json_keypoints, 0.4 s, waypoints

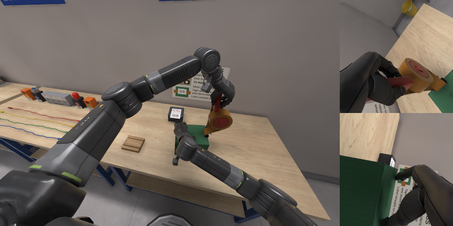R 523 27 144, 72 -41 -56, 53 84 6, 94, tips 16 -8 123, 23 97 127, 7 105 125, -10 40 66, -22 39 60. L 539 -97 352, 31 5 -95, 2 100 6, 16, tips 17 -29 124, 20 -61 126, 4 -59 124, -13 -52 119, -19 -25 88. Base. Head 13 40. Camera 75 20 654, 74 18 -64, 23 -97 0
{"right": {"points": [437.0, 76.0, 211.2, 492.7, -21.3, 139.8, 553.5, 75.2, 147.2], "thumb": [15.6, -8.0, 123.0], "index": [23.0, 97.1, 126.6], "middle": [6.6, 105.4, 125.0], "ring": [-9.7, 40.2, 66.0], "little": [-21.5, 39.4, 59.7]}, "left": {"points": [501.0, -102.8, 465.9, 539.0, -78.7, 353.2, 538.2, -114.5, 351.0], "thumb": [16.6, -29.2, 124.3], "index": [20.1, -61.2, 126.0], "middle": [4.1, -58.7, 124.3], "ring": [-12.6, -52.1, 118.5], "little": [-18.7, -25.3, 87.9]}, "base": [0.0, 0.0, 0.000], "head": [0.233, 0.697]}

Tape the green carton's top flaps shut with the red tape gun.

{"right": {"points": [406.3, 51.1, 236.9, 466.8, -39.1, 160.7, 521.5, 59.4, 171.7], "thumb": [17.4, -8.6, 123.3], "index": [26.9, 96.3, 126.5], "middle": [6.6, 106.4, 125.0], "little": [-21.4, 39.4, 59.8]}, "left": {"points": [501.7, -95.0, 462.5, 539.1, -77.2, 349.4, 538.8, -98.0, 347.9], "thumb": [14.9, -68.2, 105.6], "index": [19.7, -32.6, 112.4], "middle": [4.2, -52.3, 122.1], "ring": [-11.9, -48.6, 117.0], "little": [-15.4, -25.2, 86.8]}, "base": [0.0, 0.1, 0.000], "head": [0.232, 0.696]}
